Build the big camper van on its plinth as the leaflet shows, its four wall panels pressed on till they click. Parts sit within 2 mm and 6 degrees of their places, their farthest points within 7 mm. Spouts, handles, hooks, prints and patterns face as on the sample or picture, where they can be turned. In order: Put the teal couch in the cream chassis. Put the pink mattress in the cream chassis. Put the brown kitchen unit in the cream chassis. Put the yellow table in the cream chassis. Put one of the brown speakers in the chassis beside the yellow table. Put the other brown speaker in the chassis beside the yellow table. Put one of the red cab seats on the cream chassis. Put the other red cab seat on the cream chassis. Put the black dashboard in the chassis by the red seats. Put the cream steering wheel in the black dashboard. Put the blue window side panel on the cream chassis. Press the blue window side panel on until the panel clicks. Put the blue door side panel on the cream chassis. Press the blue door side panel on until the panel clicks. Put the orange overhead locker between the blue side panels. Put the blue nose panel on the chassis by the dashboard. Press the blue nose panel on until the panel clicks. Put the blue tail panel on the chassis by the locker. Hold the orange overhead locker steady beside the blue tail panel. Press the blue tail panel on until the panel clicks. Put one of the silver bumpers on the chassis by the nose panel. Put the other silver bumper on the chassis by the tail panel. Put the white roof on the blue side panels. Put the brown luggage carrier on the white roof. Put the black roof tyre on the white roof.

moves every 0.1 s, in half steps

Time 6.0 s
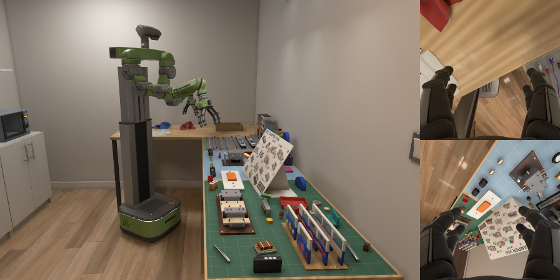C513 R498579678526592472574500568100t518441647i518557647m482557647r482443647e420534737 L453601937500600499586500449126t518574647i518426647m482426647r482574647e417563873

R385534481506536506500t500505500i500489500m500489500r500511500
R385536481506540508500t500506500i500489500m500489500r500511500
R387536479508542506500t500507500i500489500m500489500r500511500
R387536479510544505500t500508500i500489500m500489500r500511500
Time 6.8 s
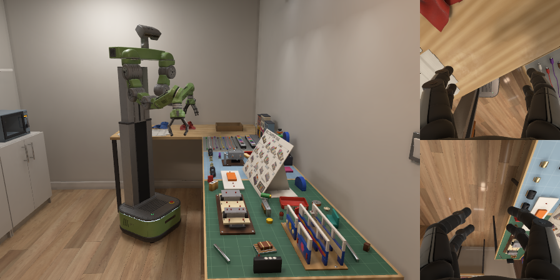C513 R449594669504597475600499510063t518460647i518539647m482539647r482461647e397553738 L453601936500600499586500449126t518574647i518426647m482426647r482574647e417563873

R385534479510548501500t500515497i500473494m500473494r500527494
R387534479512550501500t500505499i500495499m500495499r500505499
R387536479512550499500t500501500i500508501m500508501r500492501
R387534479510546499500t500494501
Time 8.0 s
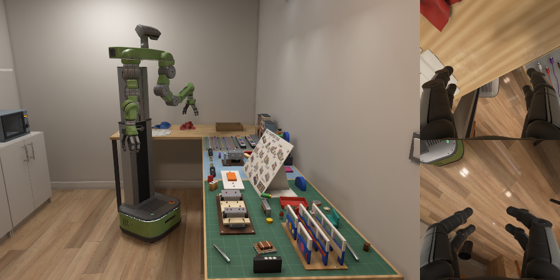C513 R380616657497600496571500429059t518462646i518538647m482538647r482463647e368564735 L453601936500600500586500449126t518574647i518426647m482426647r482574647e417563873

R464510494500510500500
R484504499
hold
hold
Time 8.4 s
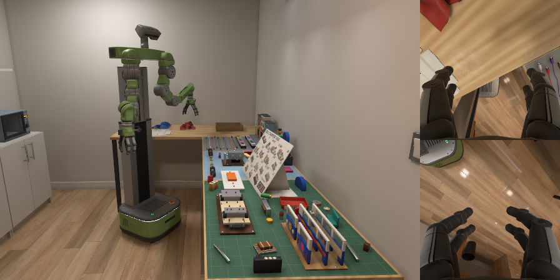C513 R377617657497600496568499427059t518462646i518538647m482538647r482463647e366564734 L453601936500600500586500449126t518574647i518426647m482426647r482574647e417563873

hold
hold
hold
R500498502
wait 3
B501499501
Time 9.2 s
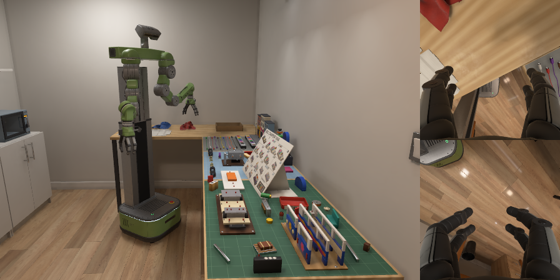C513 R377617657496600496568500427059t518462646i518538647m482538647r482463647e366564734 L453601936500600500586500449126t518574647i518426647m482426647r482574647e417563873

B502496502
B504492505
B507488507
B510484510
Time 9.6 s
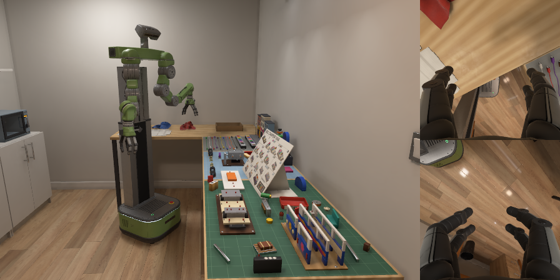C513 R380616654496600496569499428059t518462646i518538647m482538647r482463647e367564731 L451602935500600499587500450126t518574647i518426647m482426647r482574647e417563870

R500504496502500500500 B512480513
B514476515
B517472517
B519468519
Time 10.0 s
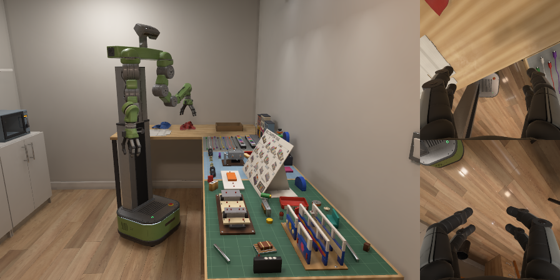C513 R387617643497600496572500431059t518462646i518538647m482538647r482463647e371564719 L447601926500600499589500454126t518574647i518426647m482426647r482574647e415563861

B521465522
B523462524
B525458527
B527455528
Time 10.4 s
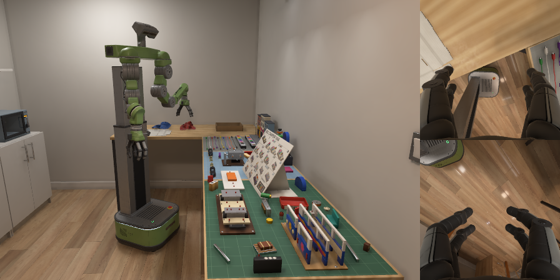C513 R400616626497600496577500436059t518462646i518538647m482538647r482463647e379564701 L440601912500600499592500460126t518574647i518426647m482426647r482574647e412563845

B529452530
B531449532
B533447533
B534446534
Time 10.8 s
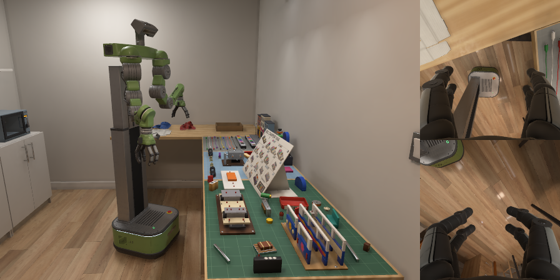C513 R420617604497600496583500444059t518462646i518538647m482538647r482463647e392564677 L432601893500600499595500469126t518574647i518426647m482426647r482574647e411563824

B535443536
B536441538
B538439538
B538438539
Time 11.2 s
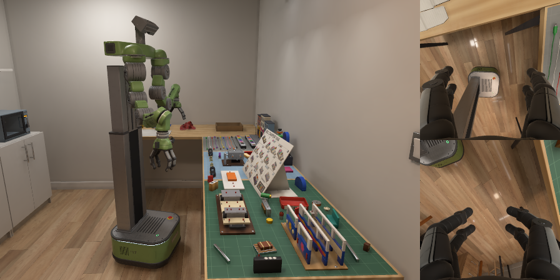C513 R445617582498600495589500454059t518462646i518538647m482538647r482463647e409564651 L425601871500600499598500480126t518574647i518426647m482426647r482574647e412563799

B539437539
B539437540
B540436540
B540436541
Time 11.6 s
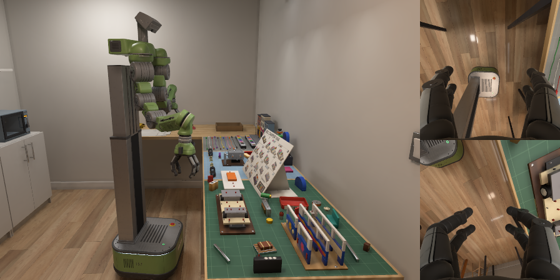C513 R475617560498600495593500465059t518462646i518538647m482538647r482463647e431564625 L420601845500600499600500492126t518574647i518426647m482426647r482574647e416563772

B540436541
B540436541
B540437540
B539437539
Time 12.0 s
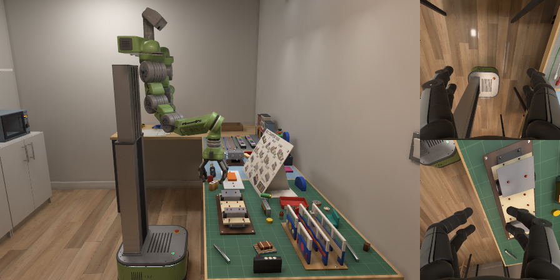C513 R508617543499600495597500476059t518462646i518538647m482538647r482463647e457564602 L419601818500600500600500504126t518574647i518426647m482426647r482574647e424563746

B538438539
B537439538
B537441538
B536443536
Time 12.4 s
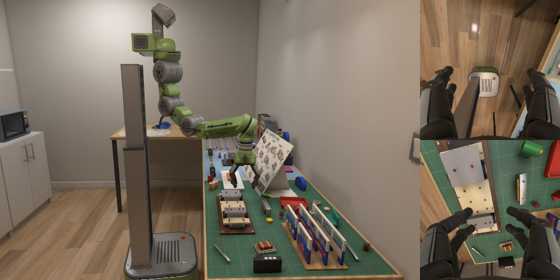C513 R541617530499600495599500488059t518462646i518538647m482538647r482463647e483564583 L421601793500600500599500516126t518574647i518426647m482426647r482574647e434563722

B534445535
B533446533
B531449532
B530452530
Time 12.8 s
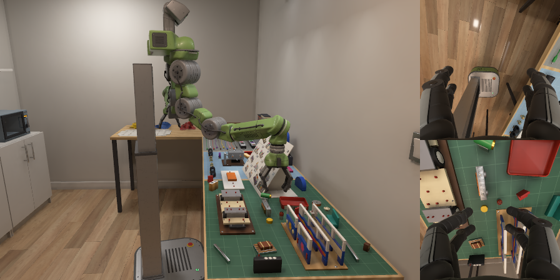C513 R572617522500600495600500498059t518462646i518538647m482538647r482463647e508564568 L425601772500600500597500526126t518574647i518426647m482426647r482574647e445563702

B528455529
B525458527
B523460525
B521464522
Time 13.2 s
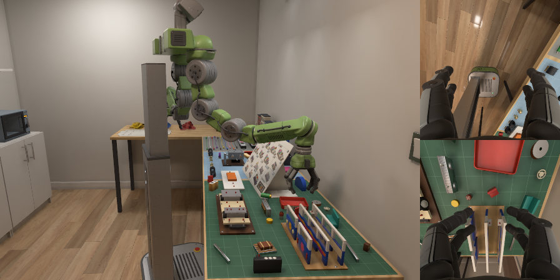C513 R596617518500600495600500506059t518462646i518538647m482538647r482463647e529564559 L430601755500600499594500534126t518574647i518426647m482426647r482574647e455563687

B520468520
B517471518
B515475516
B512479513
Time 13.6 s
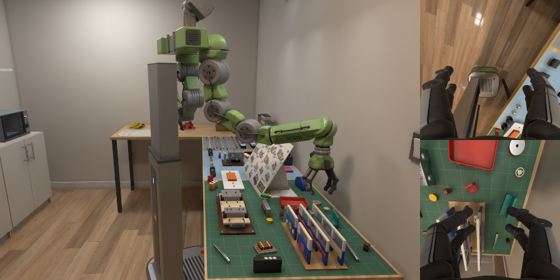C513 R613617517500600495599500511059t518462646i518538647m482538647r482463647e544564554 L434601744500600500592500539126t518574647i518426647m482426647r482574647e463563678

B510483510
B507487508
B505491506
B503495503
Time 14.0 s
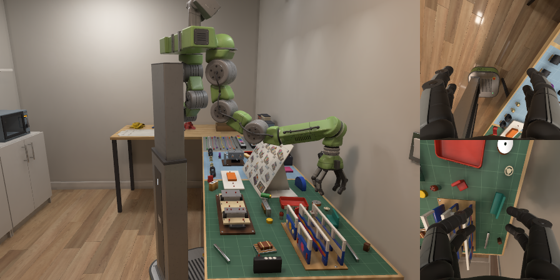C513 R621617516501600495599500514059t518462646i518538647m482538647r482463647e551564551 L436601738500600500591500541126t518574647i518426647m482426647r482574647e466563673

hold
hold
hold
hold
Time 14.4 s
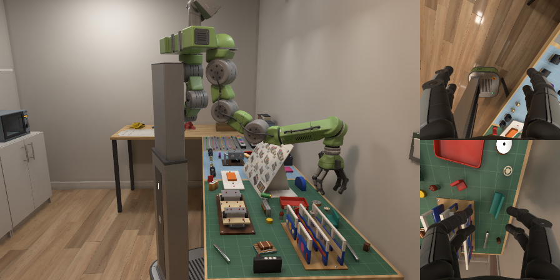C513 R621617516501600495599500514059t518462646i518538647m482538647r482463647e551564551 L436601738500600499591500541126t518574647i518426647m482426647r482574647e467563673

hold
hold
R508514494502508500500
R517528487504518500500
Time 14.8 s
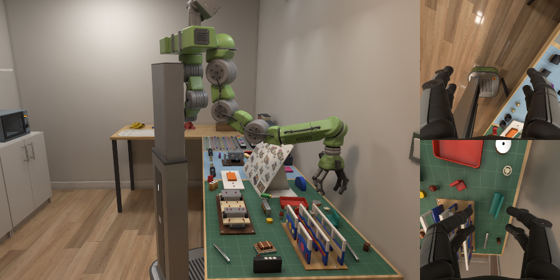C513 R622618516501600496599500512059t518462646i518538647m482538647r482463647e552564551 L436601738500600499591500541126t518574647i518426647m482426647r482574647e467563673

R525546480506532500500
R529556478508538500500
R521548483506526500500
R508532494502510498500
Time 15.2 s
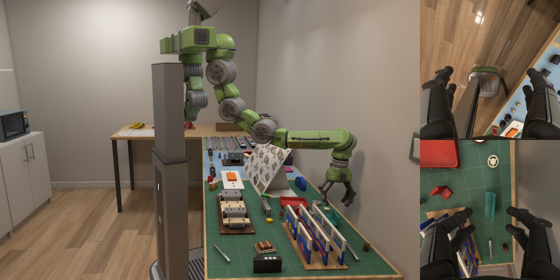C513 R628628512499600500600501490059t518462646i518538647m482538647r482463647e559563546 L436601738500600499591500541126t518574647i518426647m482426647r482574647e467563673

R498516500
hold
hold
hold
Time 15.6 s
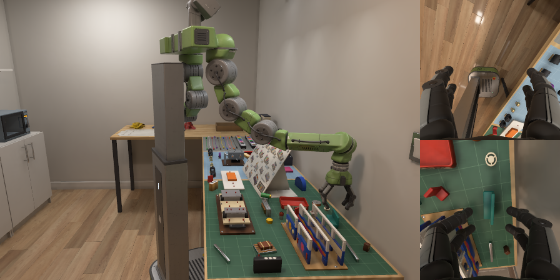C513 R627630512500600500599500489059t518462646i518538647m482538647r482463647e559564546 L436601738500600499591500541126t518574647i518426647m482426647r482574647e467563673

hold
hold
hold
hold
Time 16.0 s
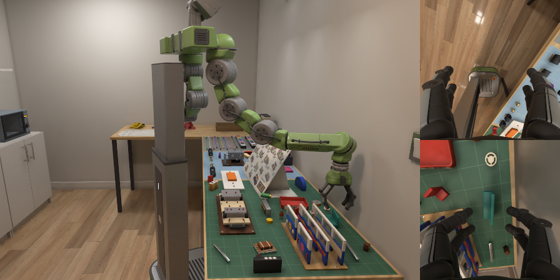C513 R628631512500600500599500489059t518462646i518538647m482538647r482463647e559564546 L436601738500600499591500541126t518574647i518426647m482426647r482574647e467563673

R502510502500504500500t500503500i500497500m500497500r500503500
R506522502500506500500t500505500i500495500m500495500r500505500
R506534502498506500500t500505500i500495500m500495500r500505500
R504542502498506500500t500505500i500495500m500495500r500505500
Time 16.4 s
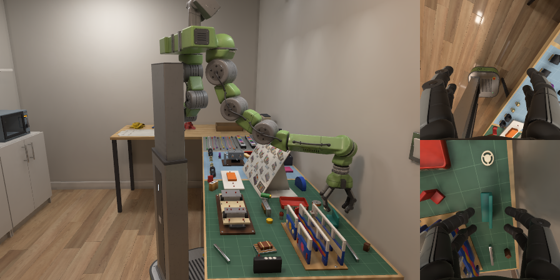C513 R629635512500600500599500486052t518466647i518534647m482534647r482466647e560564546 L436601738500600499591500541126t518574647i518426647m482426647r482574647e467563673

R502536502t500505500i500495500m500495500r500505500
R498522500t500505500i500495500m500495500r500505500
Rt500505500i500495500m500495500r500505500
Rt500505500i500495500m500495500r500505500
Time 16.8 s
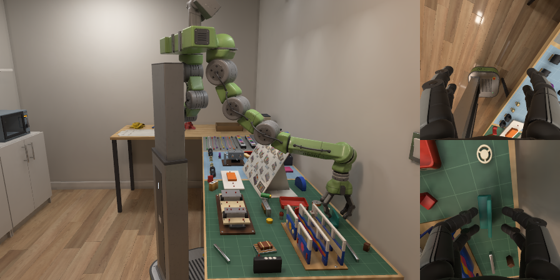C513 R629641512500600500599500484040t518472647i518529647m482528647r482472647e561564546 L436601738500600499591500541126t518574647i518426647m482426647r482574647e467563673

R498498500t500505500i500495500m500495500r500505500
Rt500505500i500495500m500495500r500505500
Rt500505500i500495500m500495500r500505500
Rt500505500i500495500m500495500r500505500
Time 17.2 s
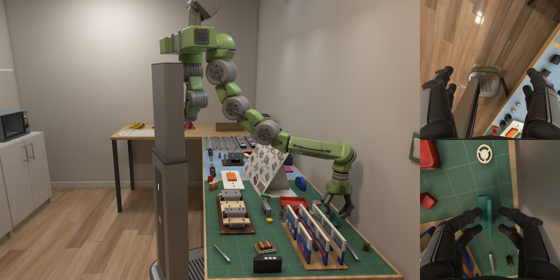C513 R629641513500600499599500484028t518479647i518523647m482523647r482478647e561564546 L436601738500600499591500541126t518574647i518426647m482426647r482574647e467563673

Rt500505500i500495500m500495500r500505500
Rt500505500i500495500m500495500r500505500
Rt500505500i500495500m500495500r500505500
Rt500505500i500495500m500495500r500505500
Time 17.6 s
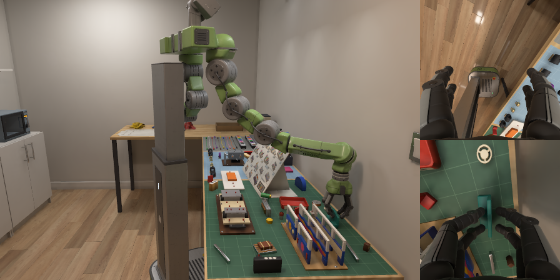C513 R629641512500600499599500484016t518485647i518517647m482517647r482483647e561564546 L436601738500600499591500541126t518574647i518426647m482426647r482574647e467563673

Rt500505500i500495500m500495500r500505500
Rt500505500i500495500m500495500r500505500
Rt500505500i500494500m500494500r500506500
Rt500505500i500494500m500494500r500506500
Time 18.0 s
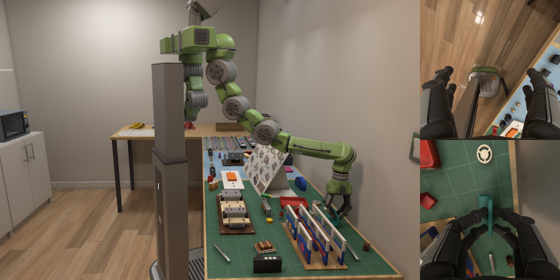C513 R629641513500600499599500484006t518490647i518512647m482511647r482489647e561564546 L436601738500600499591500541126t518574647i518426647m482426647r482574647e467563673

Rt500501499i500498499m500498499r500501499
Rt500515492i500477488m500478488r500522488
Rt500528482i500460472m500461472r500539472
Rt500536474i500452459m500453460r500547460
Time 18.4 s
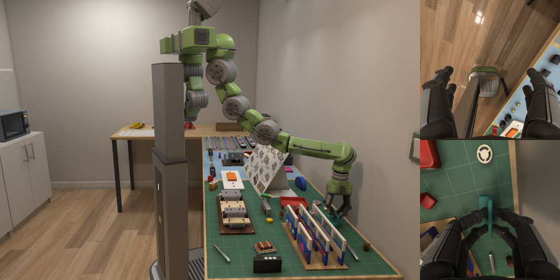C513 R629641513500600500599500484002t518492646i518510646m482509646r482491646e561564546 L436601738500600499591500541126t518574647i518426647m482426647r482574647e467563673

R498498500t500535475i500453461m500454462r500546462
Rt500534475
Rt500533476
R498486500i500453461
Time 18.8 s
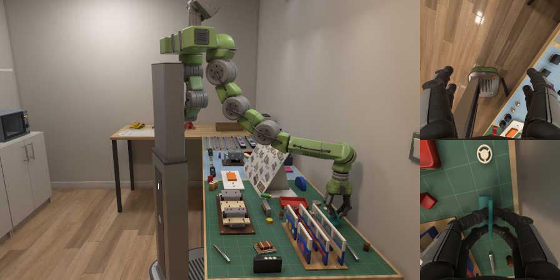C513 R629641513500600500599500484001t518493645i518510646m482509646r482492645e561564546 L436601738500600499591500541126t518574647i518426647m482426647r482574647e467563673

R498468500500498500500
R498436498500486500500
R496404498500472500500
R478392495500460500500
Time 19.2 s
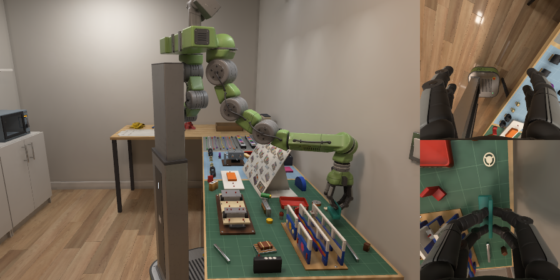C513 R629628512500600499600500494001t518493645i518510646m482509646r482492645e559563546 L436601738500600499591500541126t518574647i518426647m482426647r482574647e467563673

R451398489502452502500
R421426481502446502500
R396460472500440502500
R382486469500438502500
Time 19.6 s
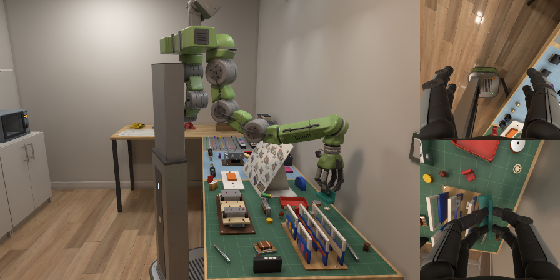C513 R614613509501600499594500533001t518493645i518510646m482509646r482492645e548563548 L436601738500600500591500541126t518574647i518426647m482426647r482574647e467563673

R380496469500436502500
R380500467500434502500
R380500467500434504500
R380500469500436504500
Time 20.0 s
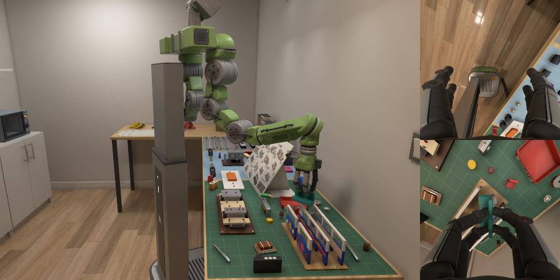C513 R589612502501600500569500573001t518493645i518510646m482509646r482492645e532564552 L436601738500600500591500541126t518574647i518426647m482426647r482574647e467563673

R380500469500438502500
R378502467500440502500
R380502467498444502500
R388508471498452502500
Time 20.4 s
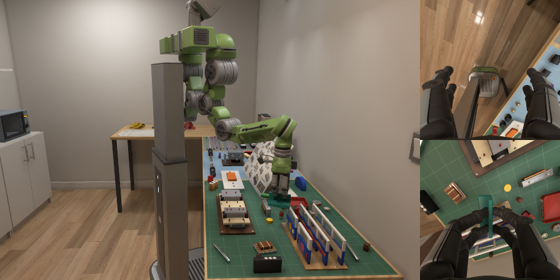C513 R563612495501600500532500595001t518493645i518510646m482509646r482492645e520563558 L435601738500600499591500541126t518574647i518426647m482426647r482574647e467563673

R400514474498460502500
R429522480500472504500e485486513 Le500502500
R459524488500484502500
R484520495500492502500
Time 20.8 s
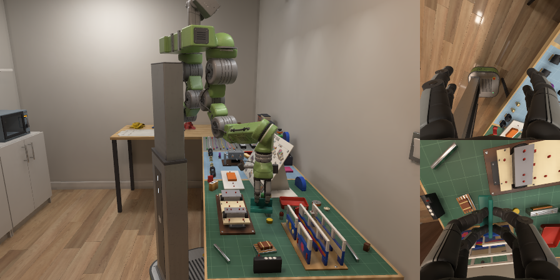C513 R548616491501600500510500599001t518493645i518510646m482509646r482492645e517561561 L435601738500600499591500541126t518574647i518426647m482426647r482574647e467563673

hold
R500502500
hold
hold
hold
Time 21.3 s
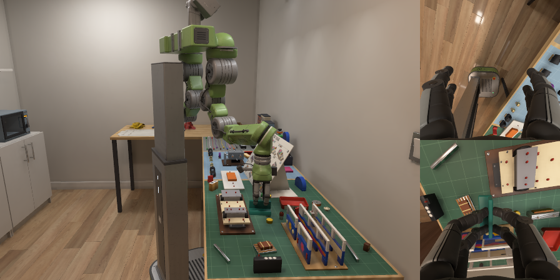C513 R547617491500600500509500600001t518493645i518510646m482509646r482492645e516562561 L436601738500600499591500541126t518574647i518426647m482426647r482574647e467563673

B500501500
B500507500
B501518500
B502530500
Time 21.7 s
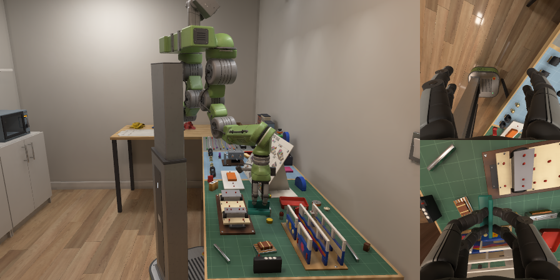C513 R546618494500600500509500600001t518493645i518510646m482509646r482492645e515562564 L434600741500600500591500541126t518574647i518426647m482426647r482574647e466563676

B502540500
Ri500453460m500454462r500544464 B502548500
B503554500
B503557501
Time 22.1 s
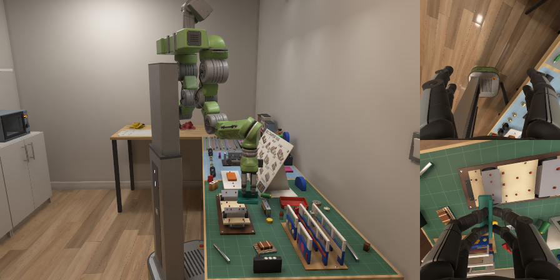C513 R538617516500600500509500600001t518493645i518510646m482509646r482492645e508561583 L426602763500600499591500541126t518574647i518426647m482426647r482574647e459563695

B503556501
B503553500
B503548500
B502541500
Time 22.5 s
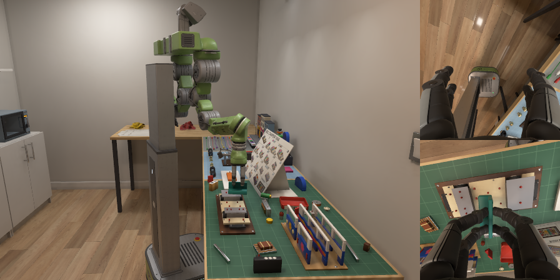C513 R530617537500600499509501600001t518493645i518510646m482509646r482492645e500562604 L418602784500600499591500541126t518574647i518426647m482426647r482574647e451563716

B501532500
B501521500
B500509500
hold
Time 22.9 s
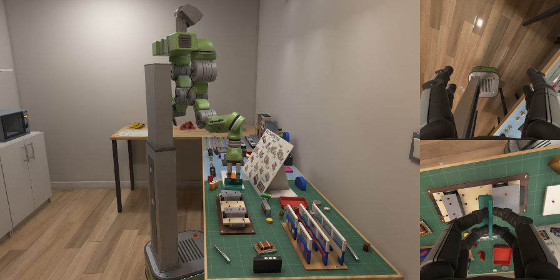C513 R527617544500600499509501600001t518493645i518510646m482509646r482492645e497562613 L415602792500600499591500541126t518574647i518426647m482426647r482574647e447563725

hold
hold
hold
hold
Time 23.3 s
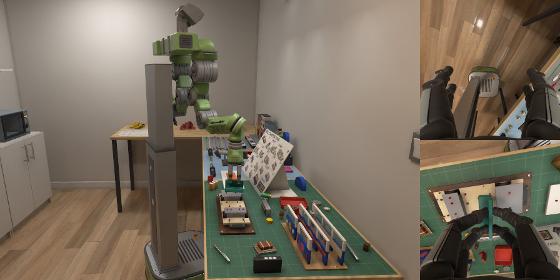C513 R528617543500600500509500600001t518493645i518510646m482509646r482492645e497562613 L416601790500600500591500541126t518574647i518426647m482426647r482574647e447563725

R491502511498492500500
R485514509500484500500
R486528505500482500500
R494536500500486500500
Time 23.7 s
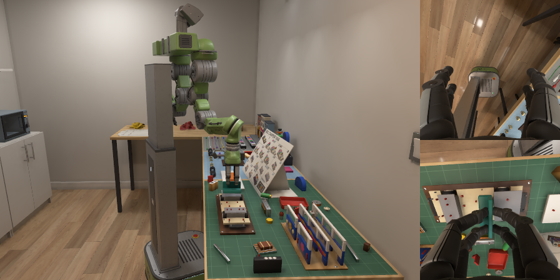C513 R525621545500600499499501600001t518493645i518510646m482509646r482492645e496562615 L415602791500600499591500541126t518574647i518426647m482426647r482574647e447563726

R498530498
R500518500
R500508500
hold
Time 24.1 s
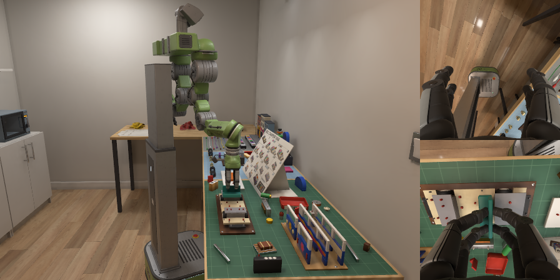C513 R525625544500600500497500600001t518493645i518510646m482509646r482492645e496564616 L415601791500600499591500541126t518574647i518426647m482426647r482574647e447563725

hold
hold
hold
hold
hold
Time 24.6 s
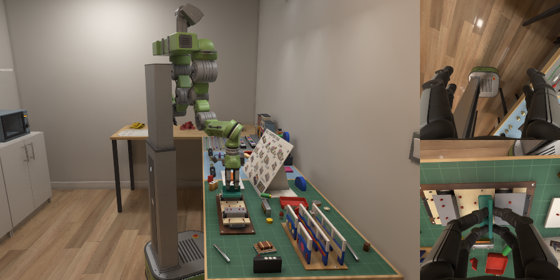C513 R525625544500600499497501600001t518493645i518510646m482509646r482492645e496564616 L415601791500600499591500541126t518574647i518426647m482426647r482574647e447563725

R502500498
hold
hold
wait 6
R500516504502498500500
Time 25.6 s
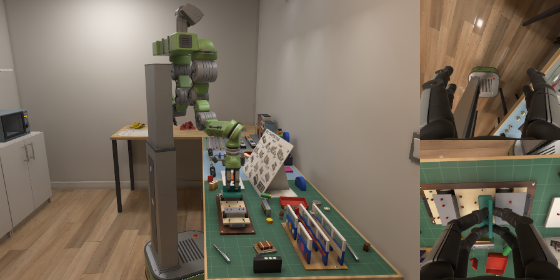C513 R525625544500600499497501600001t518493645i518510646m482509646r482492645e496564615 L415601791500600499591500541126t518574647i518426647m482426647r482574647e447563725

R502530506504496500500
R504532506504496500500
R502526504i500453459
R500520502502498500500
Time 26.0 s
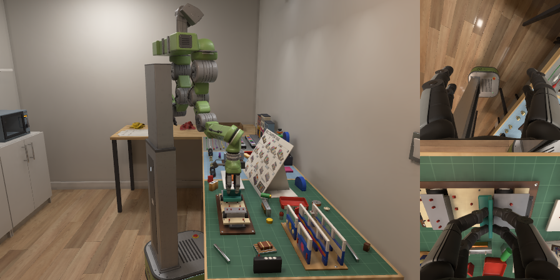C513 R526631545500600502495498600001t518493645i518510646m482509646r482492645e496566615 L415601791500600499591500541126t518574647i518426647m482426647r482574647e447563725

R500514500
R500512500
R500510500
hold
